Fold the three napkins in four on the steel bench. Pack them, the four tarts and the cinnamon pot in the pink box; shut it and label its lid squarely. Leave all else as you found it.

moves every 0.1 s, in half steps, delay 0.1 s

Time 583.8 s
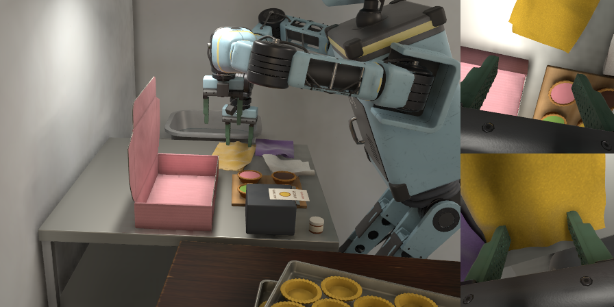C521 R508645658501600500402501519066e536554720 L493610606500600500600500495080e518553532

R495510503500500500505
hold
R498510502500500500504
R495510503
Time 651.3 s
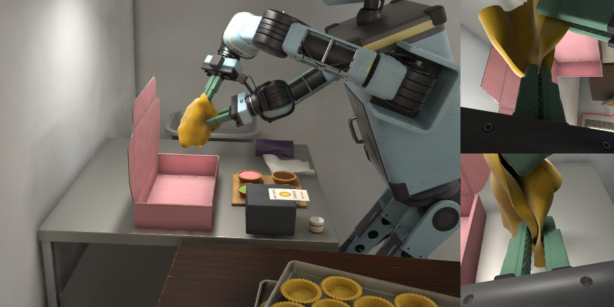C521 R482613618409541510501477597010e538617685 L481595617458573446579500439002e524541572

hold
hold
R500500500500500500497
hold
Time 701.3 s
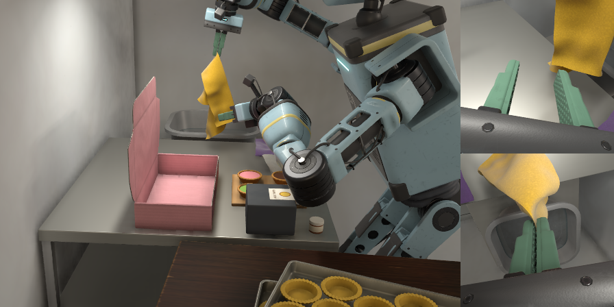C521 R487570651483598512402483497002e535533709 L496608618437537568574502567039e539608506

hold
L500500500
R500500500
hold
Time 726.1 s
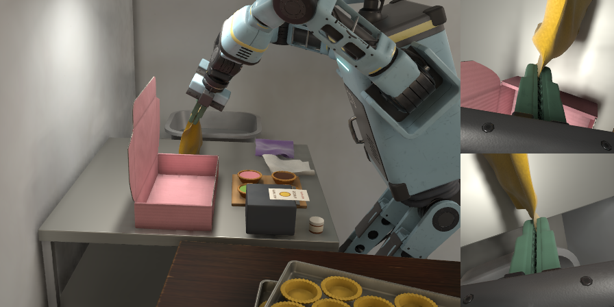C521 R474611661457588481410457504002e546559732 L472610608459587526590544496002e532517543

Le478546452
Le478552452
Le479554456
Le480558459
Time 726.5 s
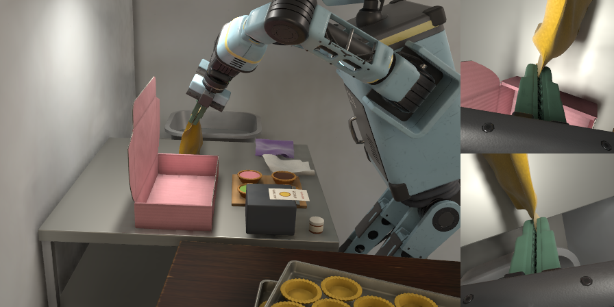C521 R474610661456588481410456504002e546559732 L472610608459587526590544496002e527527532

Le481564463
Le483568467
Le483566474
Le491564477
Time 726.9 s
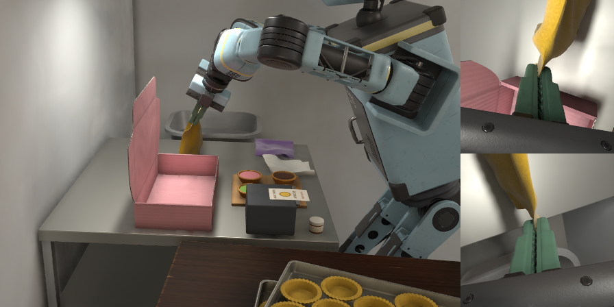C521 R474610661456588481410456504002e546559732 L472610608459587526590544496002e522540524

Le490568481
L498496500e493566484
Le494570489
Le495572495
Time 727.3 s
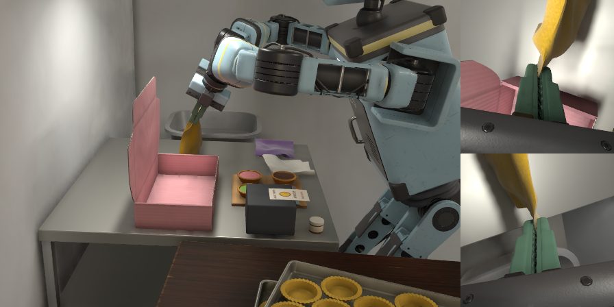C521 R474611661457588481410457504002e546558732 L472610608459587527590544496002e520558520

Le495572503
L500502500e499572506
Le502570509
Le503568513
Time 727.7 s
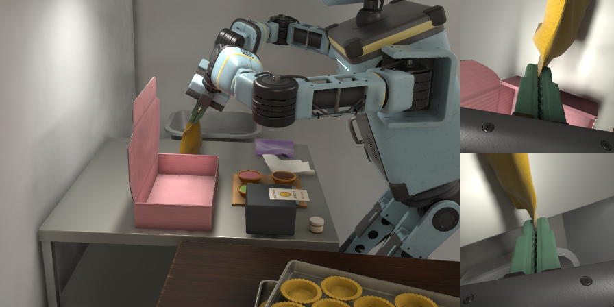C521 R474610661456588481410456504002e546558732 L472610608459587527590544496002e520573521

Le504570517
Le505568524
L500500500498500502500e509566526
Le512564531
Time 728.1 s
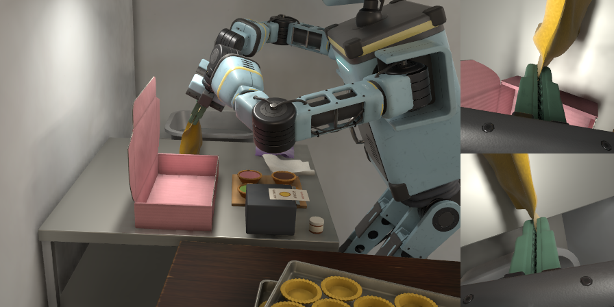C521 R474611661457588481410457504002e546559732 L472610608459587527590543496002e521585524

L498500500500500502500e513562536
R502504500500500502500 L500504500e513548525
R504506501501500504500 L506508501499500504500e508528508
R508508500501500506500 L510508500500500508500
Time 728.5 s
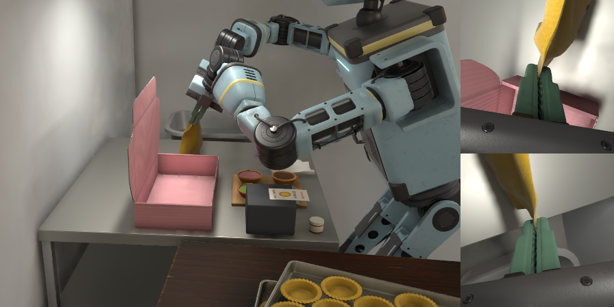C521 R475611662456588481410456504002e546559732 L472611608458587526590544496002e523597530

R513514499501500506500 L513514499500500508500
R514516501500500508500 L515514499500500508500
R516518501500500508500 L515518499500500508500
R518518500500500508500 L516518500501500506500
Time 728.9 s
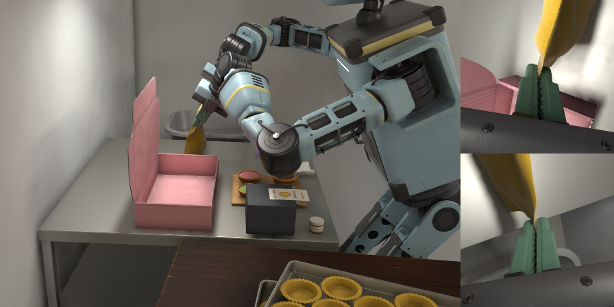C521 R478614662451585481413450504002e549561735 L475614608452584527586550496002e526602528

R519518498500500508500 L520520500501500506500
R519518498 L520518500
R519518498499500504500 L520518500499500504500
R520518500 L519518498
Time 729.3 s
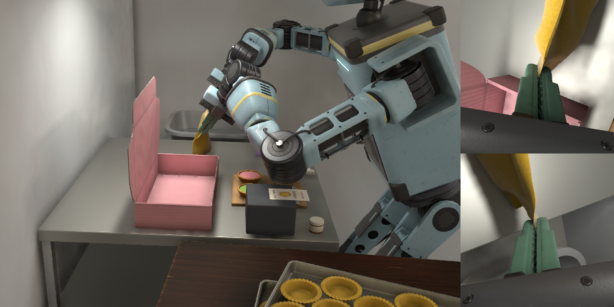C521 R482618661447583481415447504002e550563736 L479618608450582527585553497002e527605526

R522520501502500502500 L521522498500500502500
R523522499502500502500 L523522499
R523522499 L525520499500500502500
R523520499500500502500e509506506 L525520499
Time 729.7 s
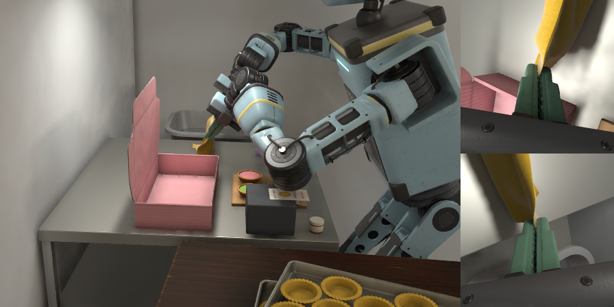C521 R486622661446582482416445504002e552566738 L484622607448581527584555496002e530608524

R525520499500500502500e509504506 L525522499500500502500
R527520500 L525522499
R529524500 L527524500
R529524496500500498500 L535534498501500496500
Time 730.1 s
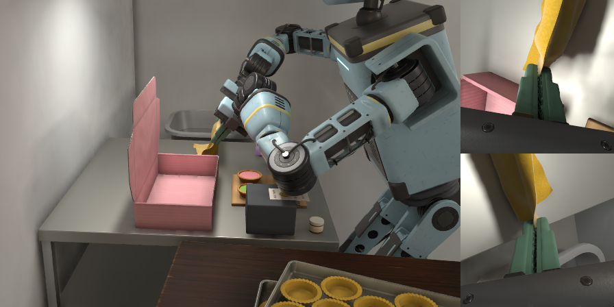C521 R492627662445581481417445504002e555568740 L488625608446580526582557496002e533610522

R497492495500500500500 L501498496500500500500 B500500500
hold
hold
hold
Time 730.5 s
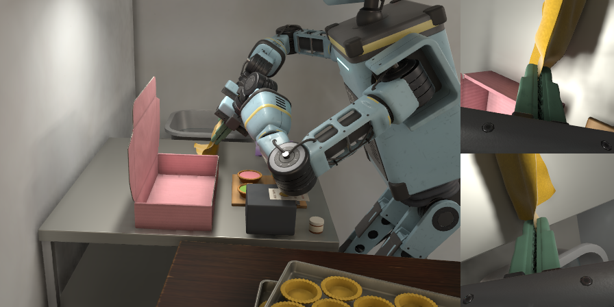C521 R492627661445582481417445504002e555568740 L488624607445580526582557496002e532610523

hold
L498500498500500500500
Le495488495
Le492482490
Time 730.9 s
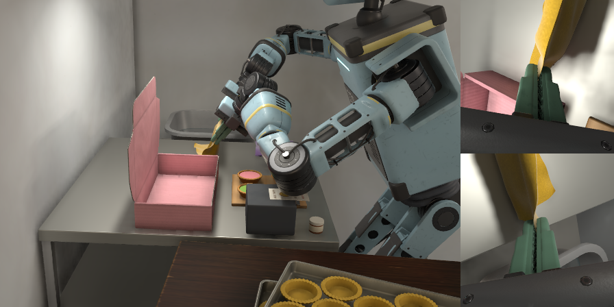C521 R492627661445581481417445504002e555568740 L488624607445580526582557496002e532610523

Le490478490
hold
L502500500
R500502500
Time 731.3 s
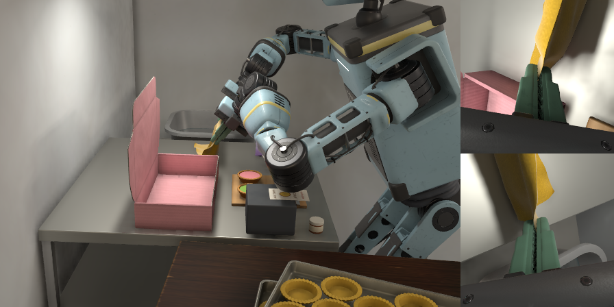C521 R492626661445581481417445504002e555568740 L487624607445580526582557496002e530607521

hold
L500500500
hold
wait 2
L500502500501500494500
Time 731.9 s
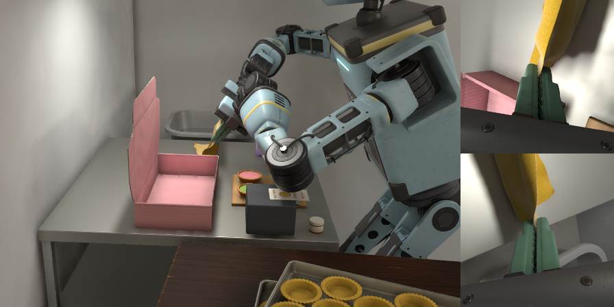C521 R492627661445581481417445504002e555568740 L488624607445580526582557496002e530607521

L500502500505502487500
L500502500506504481500
L500502500507504477500
L500502500508504473500
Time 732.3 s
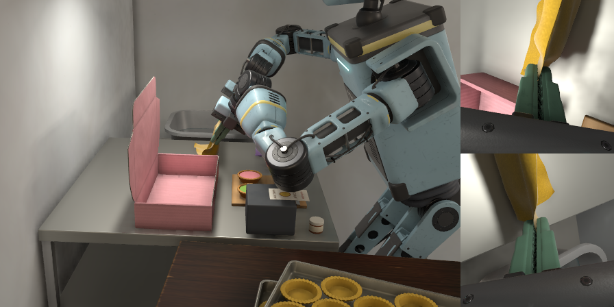C521 R492627661445581481417445504002e555568740 L488624607455584529588548496002e530607521

L502500500509504469500
L502500500509504469500
L502500500508502471500
L500500500508502473500
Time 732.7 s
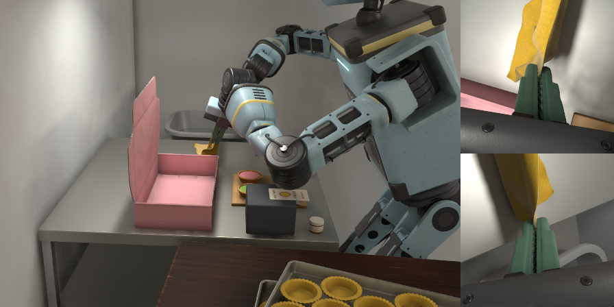C521 R492627661445581481417445504002e555568740 L488625607475590536596528496002e530606522

L500500500507504477500
L500500500506504483500
L500498500505502487500
L500500498502500492500
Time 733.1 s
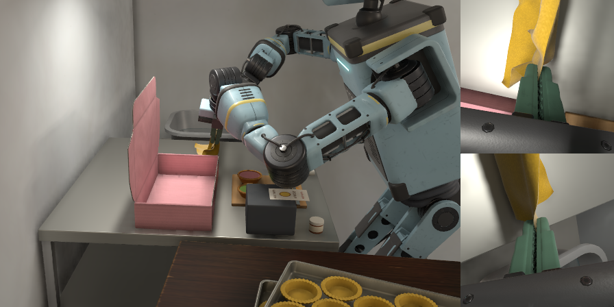C521 R492627661445581481417445504002e555568740 L488624608490591541599513495002e529606524

L500500498
hold
L500500500
Le497494493
Le490472479
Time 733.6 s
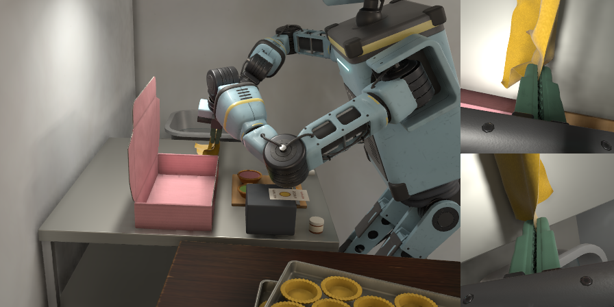C521 R492627661445581481417445504002e555568740 L488624607492591541599511495002e529606524

Le485448468
Le485436466
Le486434468
Le486432472
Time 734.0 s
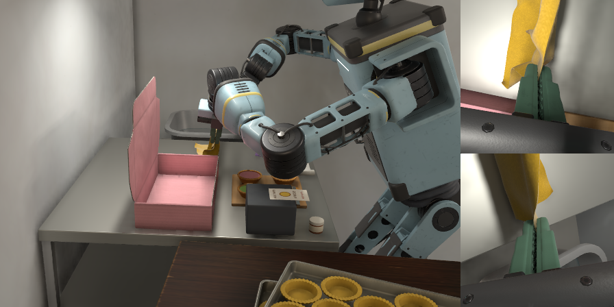C521 R492626661445581481417445504002e555568740 L488624608492591541599511495002e526597519

Le487430477
Le490430481
Le493432486
Le493430492
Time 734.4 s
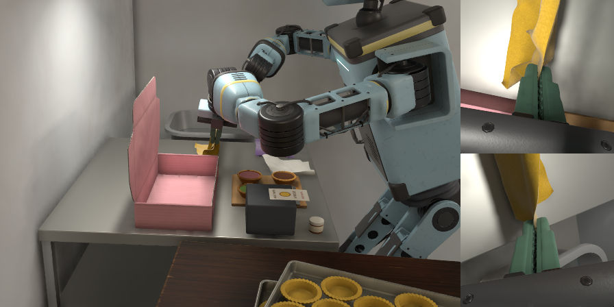C521 R492627661445581481417445504002e555568740 L488625608492591541599511495002e523582514

L500500500e495426495
Le496428501
L502500500500500498500e497430505
L500498500e497432512
